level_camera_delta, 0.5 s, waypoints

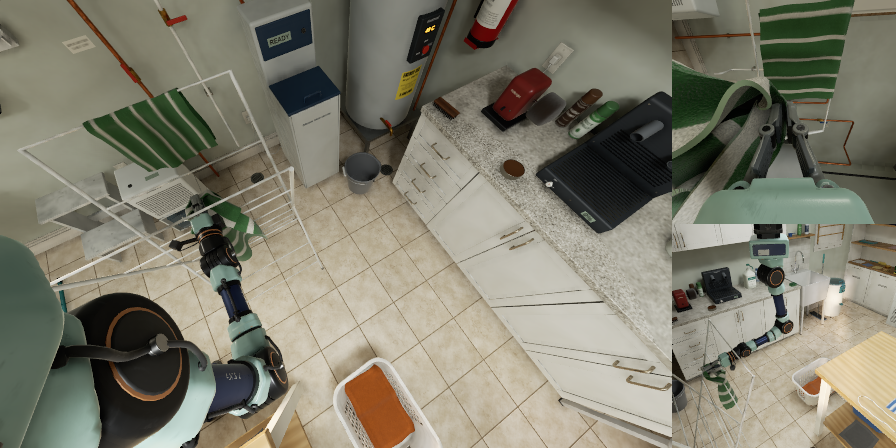R -431 652 331, -51 12 85, -7 -99 10, 5. Base. Camera 925, 0 93 36, 100 0 0

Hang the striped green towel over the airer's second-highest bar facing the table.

R457562573468500481495 B500500500
